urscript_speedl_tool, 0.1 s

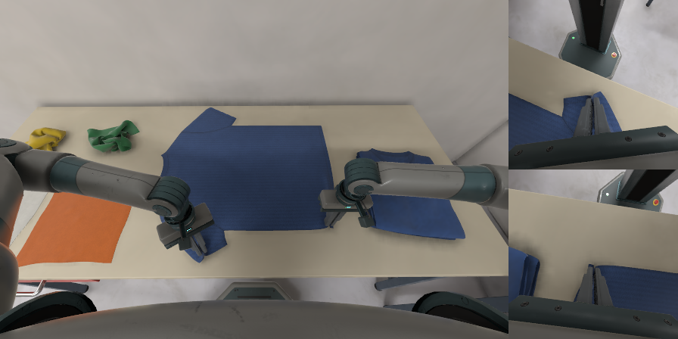R 249 670 258, 0 100 -3, -100 0 0, 5. L -161 659 166, 8 98 -18, -85 -2 -52, 5. Base. Head 0 55. Camera 1491, 0 82 57, 100 0 0

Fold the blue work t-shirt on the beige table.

speedl(in_tool([-0.032, 0.002, -0.062, -0.01, 0.33, 0.01]), a=5) # right
rq_move(255) # right
speedl(in_tool([-0.026, -0.028, -0.145, -0.23, 0.29, -0.04]), a=5) # left
rq_move(241) # left
set_base([0.000, 0.000, 0.00])
set_head([0.00, 0.00])
